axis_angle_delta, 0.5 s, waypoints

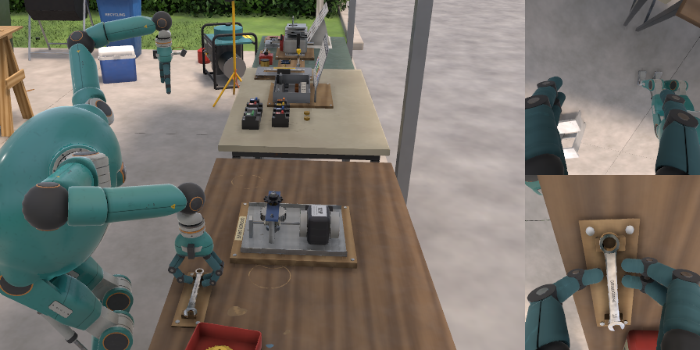R 335 -463 17, 3 -1 -100, 96 -28 3, 22, tips 0 -20 129, 12 19 131, -12 19 131. L 349 498 237, 0 0 -100, 0 -100 0, 126, tips 0 75 145, 12 -74 147, -12 -74 147. Base. Camera 240 -1543 829, 21 88 -44, 97 -23 0

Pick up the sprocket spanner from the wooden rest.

right position: 0.0 0.0 -0.2; rotation: -0.21 -0.98 0.07 0.1; gripper: 1.1; thumb: 0.0 0.5 0.0; index: 0.0 -0.5 0.0; middle: 0.0 -0.4 0.0
left position: 0.0 0.0 0.0
